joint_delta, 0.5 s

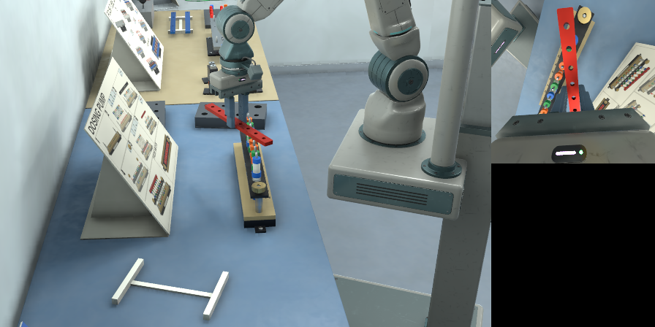R joints -38 12 0 119 1 49 73, 379 252 188, 0 1 -100, 58 81 1, 21. Torso joints 500. Base. Camera -135 1564 844, 31 -82 -48, -94 -35 -1

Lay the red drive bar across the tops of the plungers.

R483493456529511476752479 B500500500
